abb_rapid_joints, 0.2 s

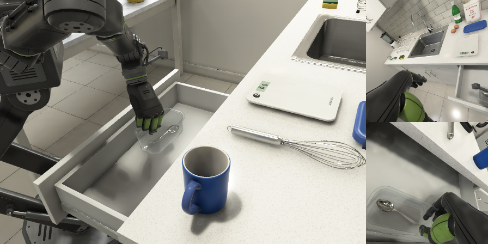R joints -47 133 28 137 80 -75 143, 320 -290 840, -19 14 -97, 39 -90 -21, 4, tips 15 33 124, 15 61 126, 6 43 74, -10 41 65, -22 40 58. L joints 140 5 -80 84 102 -102 82, 354 -72 1234, 0 0 -100, -100 0 0, 96, tips 15 12 123, 21 -106 124, 4 -106 125, -13 -107 122, -28 -104 102. Torso joints 337. Camera 256 -973 1354, 19 78 -59, 96 -26 -4
T_ROB_R: MoveAbsJ [-47.0,133.4,28.4,136.6,79.8,-75.2,143.1], vmax, fine, tool0;
T_ROB_R: g_MoveTo 3.5;
T_ROB_R: Set_thumb [15.0,33.5,124.2];
T_ROB_R: Set_index [15.5,60.6,125.6];
T_ROB_R: Set_middle [6.3,43.4,73.9];
T_ROB_R: Set_ring [-10.0,41.1,64.7];
T_ROB_R: Set_little [-21.7,39.7,58.3];
T_ROB_L: MoveAbsJ [140.5,4.6,-80.2,83.9,102.5,-102.1,81.8], vmax, fine, tool0;
T_ROB_L: g_MoveTo 96.0;
T_ROB_L: Set_thumb [15.0,12.0,123.1];
T_ROB_L: Set_index [21.1,-105.6,124.2];
T_ROB_L: Set_middle [4.0,-106.2,125.3];
T_ROB_L: Set_ring [-12.6,-106.9,121.5];
T_ROB_L: Set_little [-28.2,-104.3,102.2];
Set_torso [336.6];

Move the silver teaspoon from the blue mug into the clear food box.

T_ROB_R: MoveAbsJ [-39.3,132.0,29.5,136.9,87.0,-78.4,137.5], vmax, fine, tool0;
T_ROB_R: g_MoveTo 19.5;
T_ROB_R: Set_thumb [15.0,19.5,124.2];
T_ROB_R: Set_index [14.5,74.6,125.6];
T_ROB_R: Set_middle [6.3,43.5,74.3];
T_ROB_R: Set_ring [-10.0,40.2,65.4];
T_ROB_R: Set_little [-20.9,39.8,58.9];
